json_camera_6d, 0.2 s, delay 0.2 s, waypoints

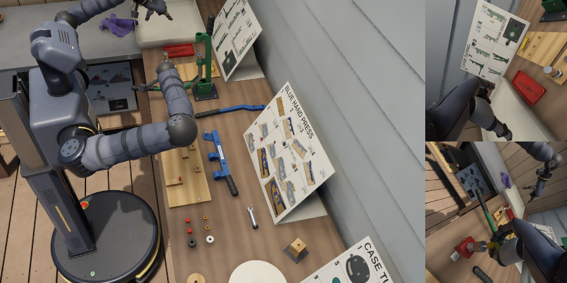R -159 -199 1526, 28 53 80, -42 -68 60, 10, tips 16 34 124, 24 60 125, 6 58 125, -10 43 55, -22 42 51. L -250 -578 1803, -3 25 97, -100 3 -4, 70, tips 15 12 123, 16 -102 125, 6 -43 75, -10 -40 66, -22 -39 59. Base. Camera 1172, 1 -66 -75
{"right": {"position": [-0.159, -0.199, 1.526], "rotation": [-0.862, 0.506, -0.030, -0.422, -0.683, 0.596], "gripper": 0.010, "thumb": [0.016, 0.034, 0.124], "index": [0.024, 0.060, 0.125], "middle": [0.006, 0.058, 0.125], "ring": [-0.010, 0.043, 0.055], "little": [-0.022, 0.042, 0.051]}, "left": {"position": [-0.250, -0.578, 1.803], "rotation": [0.041, 0.967, -0.252, -0.999, 0.033, -0.038], "gripper": 0.070, "thumb": [0.015, 0.012, 0.123], "index": [0.016, -0.102, 0.125], "middle": [0.006, -0.043, 0.075], "ring": [-0.010, -0.040, 0.066], "little": [-0.022, -0.039, 0.059]}, "base": [0.000, 0.000, 0.000]}

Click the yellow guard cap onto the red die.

{"right": {"position": [-0.159, -0.198, 1.527], "rotation": [-0.859, 0.511, -0.030, -0.426, -0.682, 0.594], "gripper": 0.000, "thumb": [0.017, 0.047, 0.119], "index": [0.023, 0.054, 0.123], "middle": [0.005, 0.050, 0.121], "ring": [-0.010, 0.043, 0.056], "little": [-0.021, 0.041, 0.051]}, "left": {"position": [-0.250, -0.578, 1.803], "rotation": [0.041, 0.967, -0.252, -0.999, 0.033, -0.038], "gripper": 0.070, "thumb": [0.016, 0.013, 0.123], "index": [0.016, -0.105, 0.124], "middle": [0.006, -0.043, 0.075], "ring": [-0.010, -0.041, 0.065], "little": [-0.021, -0.040, 0.058]}, "base": [0.000, 0.000, 0.000]}
